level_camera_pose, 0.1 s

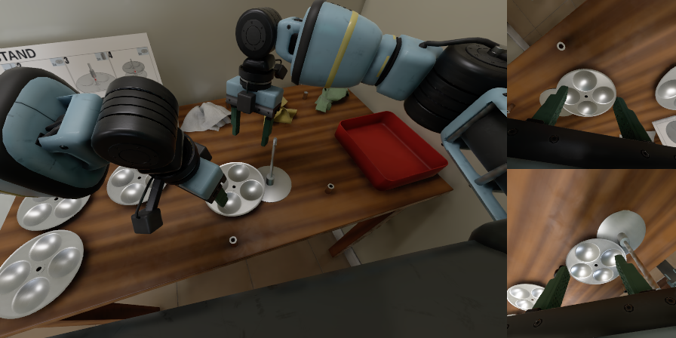R -8 339 355, -10 98 -18, 88 0 -47, 69. L -94 339 195, 10 98 19, -88 0 47, 69. Base. Camera 468, 0 80 60, 100 0 0
R498585339490598482588500453069 L476585299510598519412500547069 B500500500

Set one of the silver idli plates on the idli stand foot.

R498593339490598482588500453069 L476593299510598519412500547069
